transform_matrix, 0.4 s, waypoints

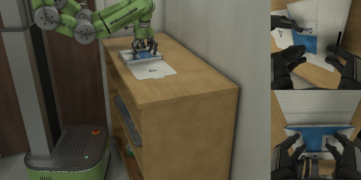R 483 16 45, -7 21 -98, -93 -37 -1, 94, tips 18 -52 149, 18 58 148, -18 37 150, -18 -36 150. L 476 91 44, 15 -39 -91, -33 84 -42, 51, tips 18 34 133, 18 -33 133, -18 -33 133, -18 34 133. Base. Camera 591 -1445 545, -10 89 -44, 99 9 -5
right matrix: 0.363 -0.929 -0.073 0.483 -0.905 -0.370 0.208 0.016 -0.220 -0.010 -0.975 0.045; gripper: 0.094; thumb: 0.018 -0.052 0.149; index: 0.018 0.058 0.148; middle: -0.018 0.037 0.150; ring: -0.018 -0.036 0.150
left matrix: -0.931 -0.331 0.155 0.476 -0.365 0.845 -0.391 0.091 -0.002 -0.420 -0.907 0.044; gripper: 0.051; thumb: 0.018 0.034 0.133; index: 0.018 -0.033 0.133; middle: -0.018 -0.033 0.133; ring: -0.018 0.034 0.133
base: 0.000 0.000 0.000

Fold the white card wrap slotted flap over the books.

right matrix: 0.366 -0.928 -0.071 0.482 -0.902 -0.372 0.217 0.016 -0.228 -0.015 -0.973 0.035; gripper: 0.114; thumb: 0.019 -0.066 0.145; index: 0.018 0.069 0.145; middle: -0.018 0.065 0.147; ring: -0.018 -0.065 0.146
left matrix: -0.931 -0.332 0.155 0.477 -0.366 0.843 -0.394 0.091 0.000 -0.423 -0.906 0.043; gripper: 0.052; index: 0.018 -0.034 0.133
